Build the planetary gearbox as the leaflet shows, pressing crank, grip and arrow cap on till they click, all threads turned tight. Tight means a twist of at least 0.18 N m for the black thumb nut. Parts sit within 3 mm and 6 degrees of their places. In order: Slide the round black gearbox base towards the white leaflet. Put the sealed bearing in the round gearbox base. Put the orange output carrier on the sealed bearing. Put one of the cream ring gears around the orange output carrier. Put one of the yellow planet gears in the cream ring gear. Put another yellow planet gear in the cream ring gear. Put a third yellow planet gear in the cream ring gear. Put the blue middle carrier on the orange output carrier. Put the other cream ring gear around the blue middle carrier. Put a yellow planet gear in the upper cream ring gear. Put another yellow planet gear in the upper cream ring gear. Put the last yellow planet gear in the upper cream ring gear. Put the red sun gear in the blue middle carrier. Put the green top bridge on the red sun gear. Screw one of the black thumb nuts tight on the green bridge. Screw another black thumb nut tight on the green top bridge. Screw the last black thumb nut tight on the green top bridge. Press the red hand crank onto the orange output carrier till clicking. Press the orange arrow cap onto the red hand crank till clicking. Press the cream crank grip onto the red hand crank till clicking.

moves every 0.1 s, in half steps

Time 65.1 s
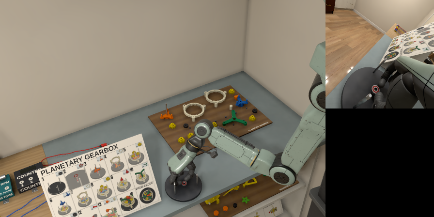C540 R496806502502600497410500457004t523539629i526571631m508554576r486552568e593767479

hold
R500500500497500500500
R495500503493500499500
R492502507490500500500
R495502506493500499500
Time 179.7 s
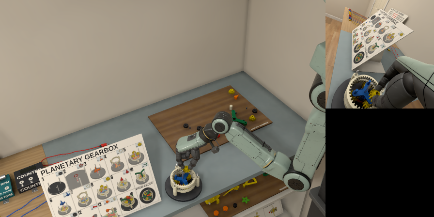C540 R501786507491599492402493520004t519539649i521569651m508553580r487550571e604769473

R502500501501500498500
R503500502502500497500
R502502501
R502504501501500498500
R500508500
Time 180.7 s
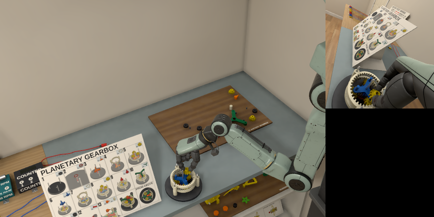C540 R501790507493600493402494520004t519539649i521569651m508553580r487550571e605769472

R500510500
R500506500
R500502500502500501500
hold
hold
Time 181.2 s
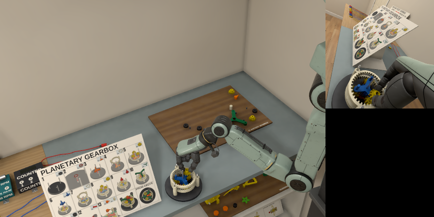C540 R501791507492600494402494520004t519539649i521569651m508553580r487550571e606769472

Rt501505499i501495499
Rt500502500i500498500
Rt500499500i500501500
hold
Rt500499500
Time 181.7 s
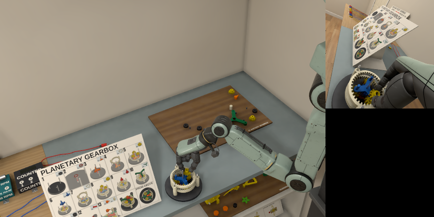C540 R501791507492600494402494520006t519537649i521571651m508553580r487550571e606769472

Rt500499500i500501500
Rt500497500i499503500
Rt500493500i499508499m500500502r500499502
Rr500499505
Rt500494500i499504500m500500503r500499506
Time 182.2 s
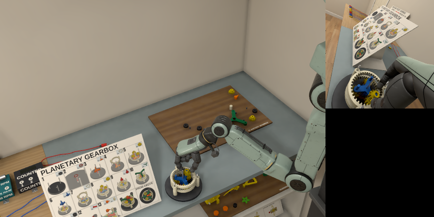C540 R501791507492600494402494520015t519532649i521578650m508553582r487549575e606769472

Ri500501500m500500503r500500505
Rr500500503
Rm500500503r500500502
Rt501500500
R503498502t500501500i499501500m500500505
R521492519t501502500i500499500
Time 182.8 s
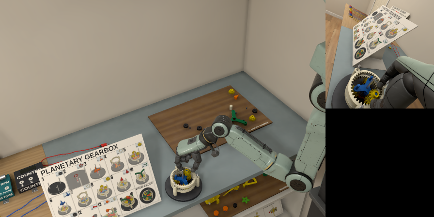C540 R502790508492600494402494520017t520530649i520579650m508552588r487549579e606769472

R540484540500502500500t500505499i500496499m500500499r500500498
R558486559500508500500t500505499m500500496r500500496
R569496571498514499500t500501500i500502500m500500501r500500501
R571500575498514499500
R572500576501512498500
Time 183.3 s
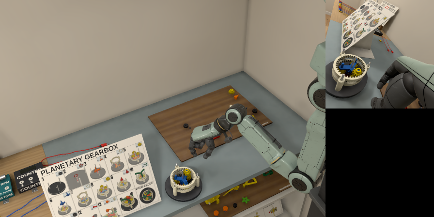C540 R519788526491599494404493529013t520533648i521578650m508553589r487549580e610769471

R574500577501512498500
R575502576500512497500
R572502576500512497500
R572500576501512498500
R574500577501512498500
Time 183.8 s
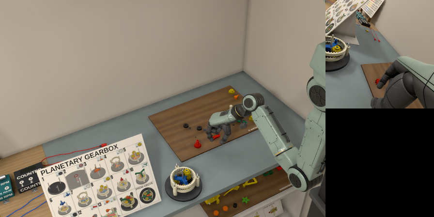C540 R539788547491599494408494539014t520533648i521579650m508553589r487549580e610769472

R574500577500510497500
R574500577500510497500
R574502577501512498500
R572500576501512498500
R572500576500512497500
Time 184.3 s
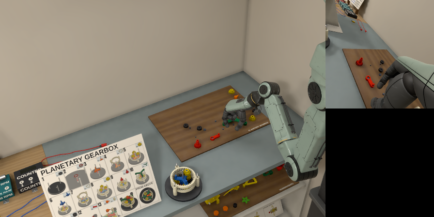C540 R560788568490599495413494549014t520533648i521579650m508553589r487549580e609768482

R572500576500512497500
R572500576501512498500
R572500576501512498500
R574500574501512498500
R574506574501512498500
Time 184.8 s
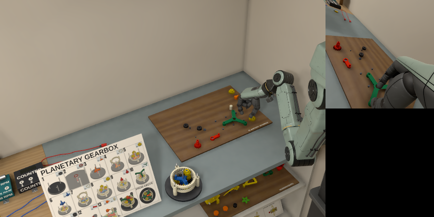C540 R580789589490599496419494558014t520533648i521579650m508553589r487549580e612765496

R569514571501512498500
R550530553501510498500
R527544530501504498500
R511534512
hold
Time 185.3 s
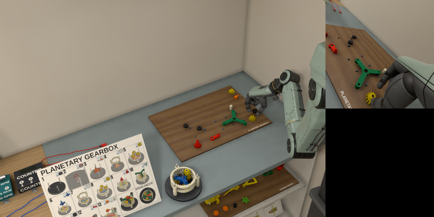C540 R590796599490599496422495562014t520533648i521579650m508553589r487549580e615763504

hold
R498500499
hold
R498502499
hold
hold
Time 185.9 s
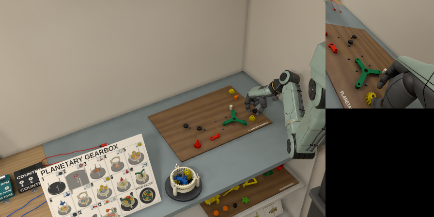C540 R590797599490599497422495562014t520533648i521579650m508553589r487549580e615763503

hold
R499514502
R498530503500502500500
R499534502
R500528500
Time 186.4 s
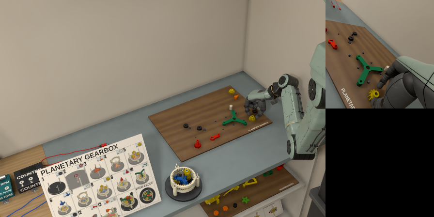C540 R589802599490599496422495563014t520533648i521579650m508553589r487549580e615763502

R500516500500500500500
hold
hold
Rt500501500i500499500
Rt500504500i500496500
hold
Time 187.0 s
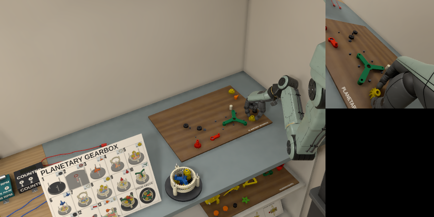C540 R589804599490599496422495563010t520535648i521577650m508553589r487549580e615763502

Rt500503500i500496500
Rt499498500i500496500
Rt500498500i501496500
Ri501495500
Ri500495500
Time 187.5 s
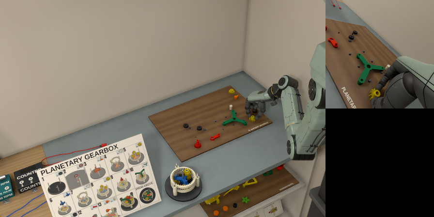C540 R589804599490599496422495563009t520534648i522572650m508553589r487549580e615763502

Ri500497500
Rt500504500i500497499m500500499r500500499
Rt501506499i501496498m500500496r500500496
Rt500507499i501495498
Rm500500496r500500496
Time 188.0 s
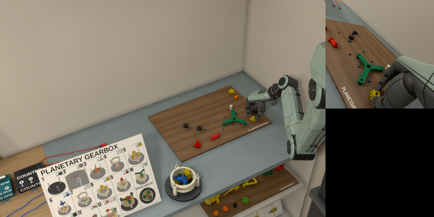C540 R589803599491599496422495563006t520536648i522569650m508553586r487549576e615763502

Rm500500496r500500497
Rm500500496r500500497
R500498500
R500472500m500500498r500501498
R496438499
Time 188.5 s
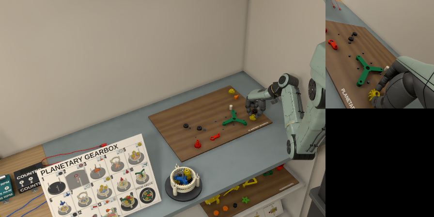C540 R589799599491599496422495563006t519536649i522569650m508553581r487549572e615763502

R486412489
R471404472
R446426449500504500500
R424458429497508500500
R414478418497508500500
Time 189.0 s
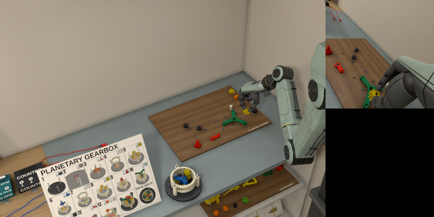C540 R576780587491600497425495566006t519536649i522569650m508553581r487550572e611765498

R414484416498506499500
R414486416499506502500
R414486418499506502500
R414486418497506500500
R414486418499506502500
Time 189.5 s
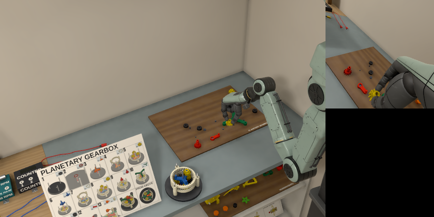C540 R552776563491600497429496571006t519536649i522569650m508553581r487550572e608768482

R417486421499506502500
R420488423499506502500
R424488426499506502500t501504499r500501499
R425488427499506502500
R424488429497506500500
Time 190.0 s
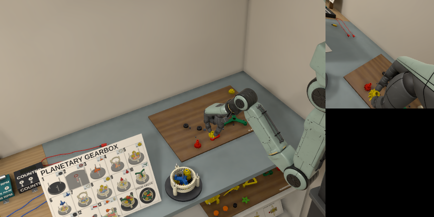C540 R530773542491600497434496575006t520536648i522569650m508553581r487551571e607769474

R424488429497504500500
R425488430499504502500
R425488427500506500500
R422486425500506500500
R419486422497506500500
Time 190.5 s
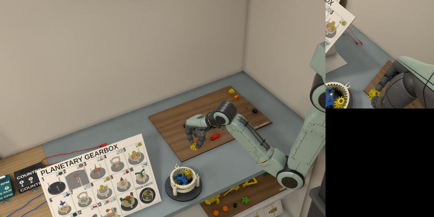C540 R509769521491600498439497579006t520536648i522569650m508553581r487551571e599768475

R416488420497506500500
R417498421497506500500
R425516427499506502500
R448544450
R473566473
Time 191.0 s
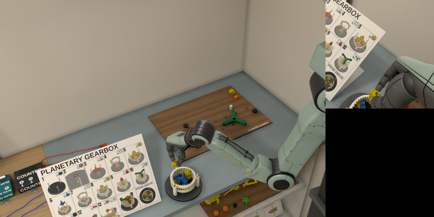C540 R490775503492600497443497582006t520536648i522569650m508553581r487551571e587766472

R492572491
R500562500
R503536503
hold
R502502501
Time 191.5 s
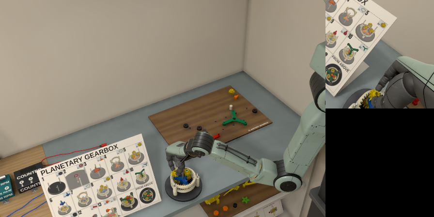C540 R489785502491600497443497582006t520536648i522569650m508553581r487551571e592767471

hold
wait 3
R502498501
hold
hold
hold
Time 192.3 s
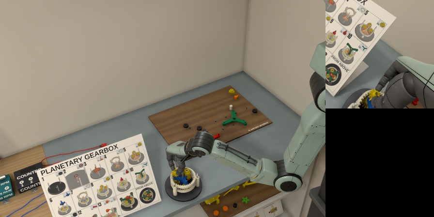C540 R490785503491600497443497582006t520536648i522569650m508553581r487551571e593767471

hold
R498502499t501505499
R500504497
R501504498
R500506500
R500510500
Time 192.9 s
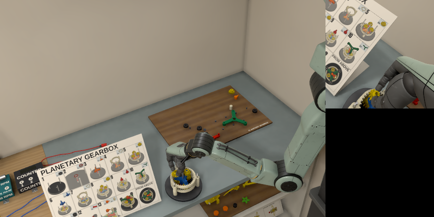C540 R490786502491600497443497582006t520537648i522569650m508553581r487551571e593767471

R500512500
R502512501
R502510501
R500510500
R500510500
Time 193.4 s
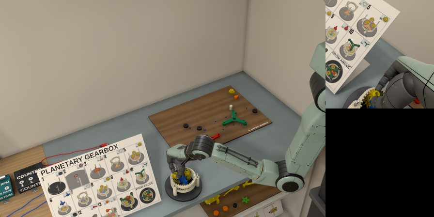C540 R490790502491600497443497582006t520537648i522569650m508553581r487551571e594767471

R500508500
hold
hold
hold
Rt500502500i500498500
Rt501500500i500499500
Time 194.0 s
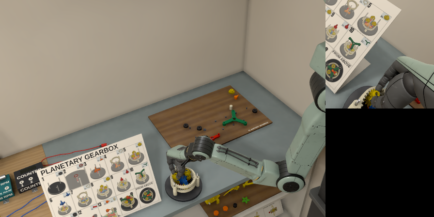C540 R490791502491600497443497582006t520536649i522569650m508553580r487551571e595767471

Rt500499500i500501500
hold
Rt500499500i500501500
Rt500499500i500502500
Rt500497500i500503500
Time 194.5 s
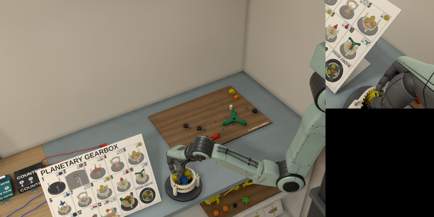C540 R490791502491600497443497582009t520535649i522571650m508553580r487551571e595767471

Rt500498500i499505500m500500502r500499502
Rt499500500i499505500m500500505r500498505
Ri499504500m500500506r500499506
Rm500500506r500499505
Rt500501500r500500504
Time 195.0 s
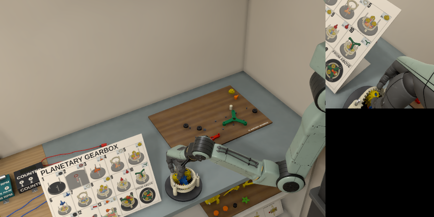C540 R490791502491600497443497582012t519534649i521577650m508553588r487549578e595767471

hold
Rm500500501
R500482500
R502450501
R509430520t500499500i500502500
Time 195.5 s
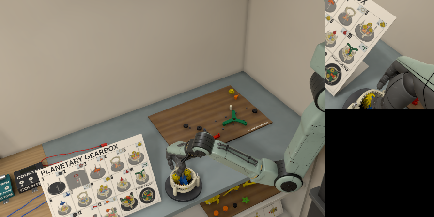C540 R490783503491600497443497582012t519534649i521577650m508553589r487549579e593767471

R525426548501500498500
R541446577502500497500
R551480597503500497500
R557504605504500495500
R560512607504500495500
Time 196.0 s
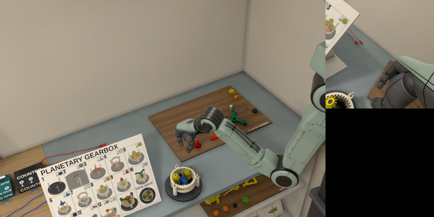C540 R503776527493600499442497582014t519533649i521579650m508553589r487549579e593767476

R557512607504500495500
R557510607
R557510607505500497500
R557510607505500497500
R557510605504500495500
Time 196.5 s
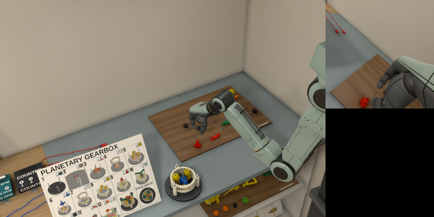C540 R519778557496600501442497581014t519533649i521579650m508553589r487549579e596767483

R557510605504500495500
R557512607505500497500
R557510607505500497500
R557510605
R557510605505500497500
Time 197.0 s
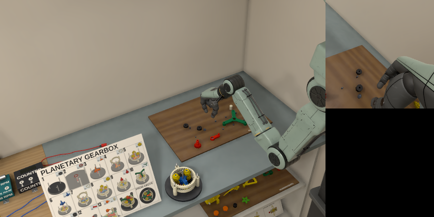C540 R535782587499600504441497581014t519533649i521579650m508553589r487549579e595764496

R557510607505500497500
R556510606505500497500
R556510606505500497500
R556510606505500497500
R557510607504500495500
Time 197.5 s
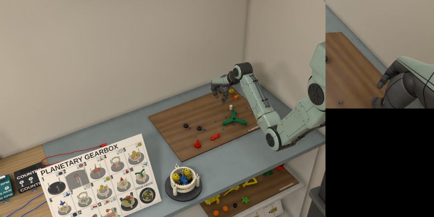C540 R551785617503600507441496580014t519533649i521579650m508553589r487549579e597758513

R557510607504500495500
R556510606505500497500
R556510606505500497500
R552512598
R544516586505500497500
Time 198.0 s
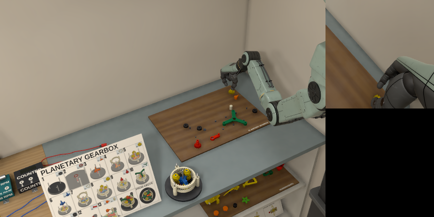C540 R567788646506599509440496580014t519533649i521579650m508553589r487549579e600744534

R537522576
R526534554504500498500
R513544531
R504534511
R498512503
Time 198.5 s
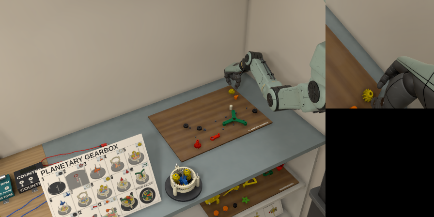C540 R573796657507599510440496580014t519533649i521579650m508553589r487549579e602734545

hold
hold
hold
hold
R497502498
hold
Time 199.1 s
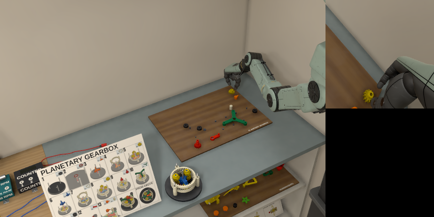C540 R572797657507599511440495580014t519533649i521579650m508553589r487549579e602735544

R497500500
hold
hold
hold
R500514500
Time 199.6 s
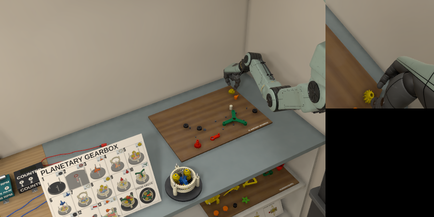C540 R572797657507599511440495580014t519533649i521579650m508553589r487549579e602735544

R499528502502500501500
R499534502
R500530500
R500516500
hold
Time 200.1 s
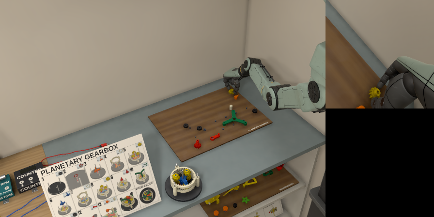C540 R572804657507599511440495580014t519533649i521579650m508553589r487549579e602733545

hold
Rt500502500i500499500
Rt500506500i500496500
Ri500496500
Rt500505500i500496500
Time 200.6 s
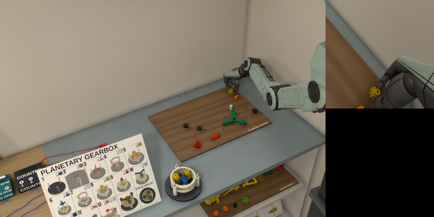C540 R572804657506599512440494580008t519538649i521576650m508553589r487549579e602734545

Rt500499500i500495500
Ri500498500
Rt500505499i500497499m500500499r500500499
Rt501508498i501496498m500500496r500500496
hold
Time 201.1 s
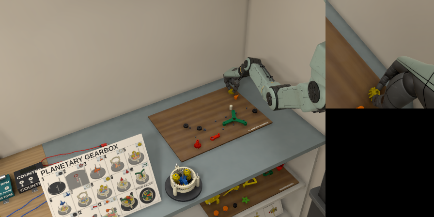C540 R572803657506599512440495580003t519541648i521573649m508553587r487549577e602734545

Rm500500496r500500496
Rm500500496r500500497
Rm500500496r500501497
Rm500500497r500501497
R500496500
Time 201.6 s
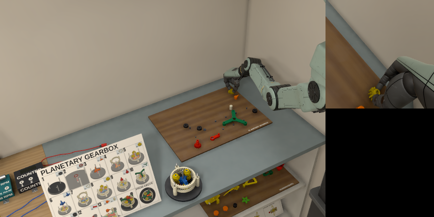C540 R572803657507599512440495580003t519541648i521573649m508553581r487550572e602733545

R500470500
R498442499
R494424488
R489420476
R480428458500496500500
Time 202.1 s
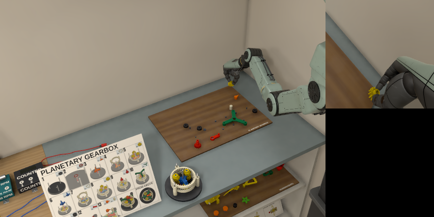C540 R570786653506599512440494580003t520541648i521573649m508553581r487550571e601738541

R470454432498488499500
R462474413498480499500
R455484400497478500500
R451488392497478500500
R451490389497480500500
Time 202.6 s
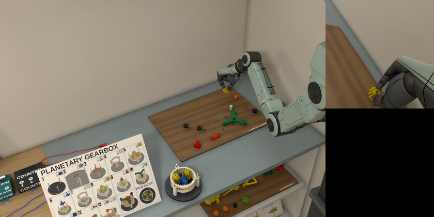C540 R558779627505599514427494568003t520541648i521573649m508553581r487550571e600751525

R449490390496480499500
R451492392496478499500
R451492392497478500500
R451490389497480500500
R451490389497480500500
